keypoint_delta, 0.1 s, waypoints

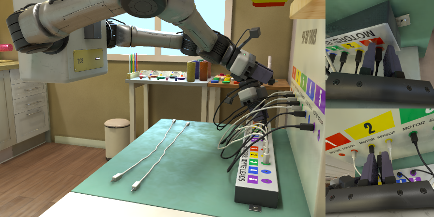R 306 103 904, 88 44 -18, -29 20 -94, 11. L 344 262 1041, 28 89 -36, 78 0 62, 20. Base. Camera 323, 0 22 98, 100 -1 0

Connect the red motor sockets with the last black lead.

R501499502496504487502499508 L489470510505500503498501498 B500500500
